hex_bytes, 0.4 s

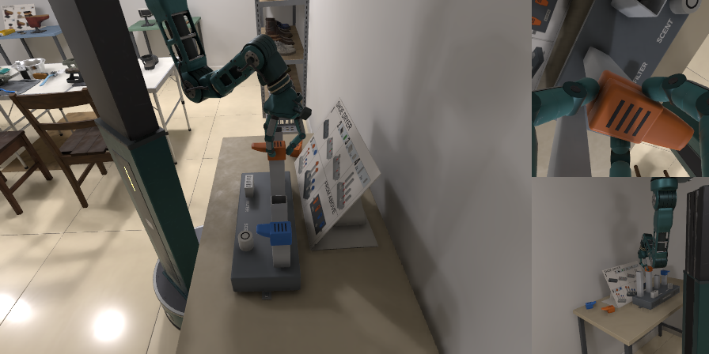R 7 435 665, -16 96 -22, -99 -16 0, 43, tips 0 -28 152, 25 15 152, -27 16 151. Base. Camera 689, -3 62 78, 100 6 0

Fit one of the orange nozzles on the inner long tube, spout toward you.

8028017F7800800800A2C80075581A9268558466D4855847800800800
